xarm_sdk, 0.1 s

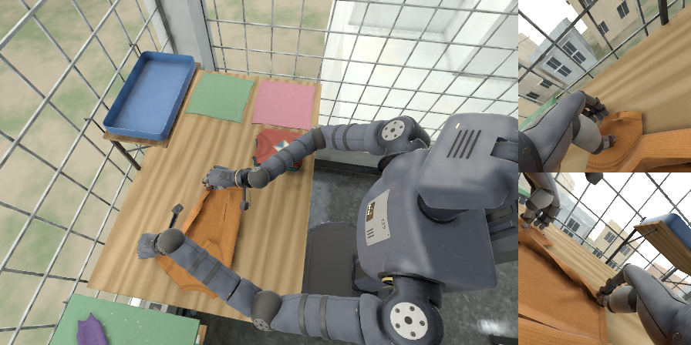R 644 -96 29, 49 1 -87, 87 2 49, 0, tips 15 43 125, 23 50 126, 8 52 127, -12 47 121, -27 48 110. L 754 145 24, 3 0 -100, -100 -7 -3, 36, tips 14 -21 125, 21 -72 126, 4 -72 125, -13 -73 121, -28 -75 109. Base. Camera 364 259 934, 11 -44 -89, -98 -20 -2
right.set_servo_cartesian([644.1, -96.2, 29.0, 150.8, -0.1, 91.2])
right.set_gripper_position(0)
right.move_thumb(15.1, 42.7, 124.8)
right.move_index(22.6, 49.8, 125.5)
right.move_middle(8.2, 52.3, 127.2)
right.move_ring(-12.4, 46.7, 121.3)
right.move_little(-27.1, 48.4, 109.5)
left.set_servo_cartesian([753.5, 145.2, 24.4, -178.4, 0.0, -86.0])
left.set_gripper_position(319)
left.move_thumb(14.5, -21.1, 124.6)
left.move_index(20.8, -72.3, 125.6)
left.move_middle(4.1, -71.9, 125.0)
left.move_ring(-12.5, -72.9, 121.5)
left.move_little(-27.7, -74.6, 109.2)
base.move(0.0, 0.0, 0.0)

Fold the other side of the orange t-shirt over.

right.set_servo_cartesian([643.8, -96.3, 29.0, 150.8, -0.1, 91.2])
right.move_thumb(19.7, 77.9, 106.7)
right.move_index(18.4, 29.3, 116.0)
right.move_middle(5.3, 38.9, 120.0)
right.move_ring(-12.4, 46.6, 121.3)
left.set_servo_cartesian([753.7, 145.2, 17.1, -178.3, 0.1, -85.9])
left.set_gripper_position(323)
left.move_thumb(14.6, -21.1, 124.6)
left.move_index(21.2, -73.1, 125.3)
left.move_middle(4.1, -72.0, 125.0)
left.move_ring(-12.5, -72.5, 121.4)
left.move_little(-27.6, -74.7, 109.2)
